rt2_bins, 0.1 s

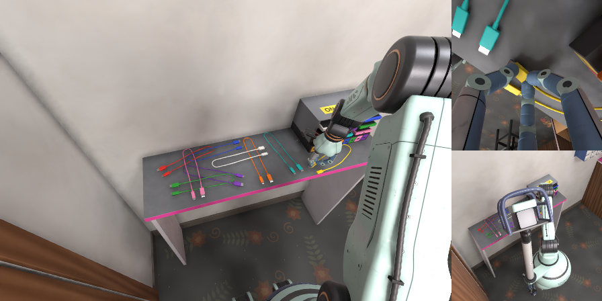R 422 -282 877, 4 2 -100, 22 -97 -1, 8, tips 0 -20 151, 5 5 145, -6 5 145. Base. Head -15 50. Camera 46 190 1525, 62 -17 -77, -26 -97 0

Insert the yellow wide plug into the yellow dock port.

0 128 128 128 128 128 128 255 128 128 128 128 128 128 128 128 128 128 128 128 128 128
